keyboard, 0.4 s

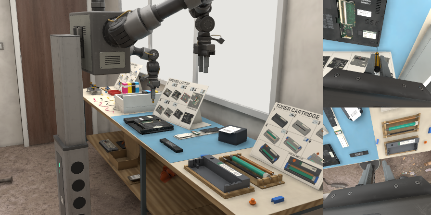R 195 216 1612, 0 100 0, 48 0 -88, 30. L -58 499 2320, 0 100 1, -38 0 93, 14. Base. Camera 1457, 0 24 97, 100 0 0

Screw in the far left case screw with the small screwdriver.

L> d1 f5 w1 q1 x14
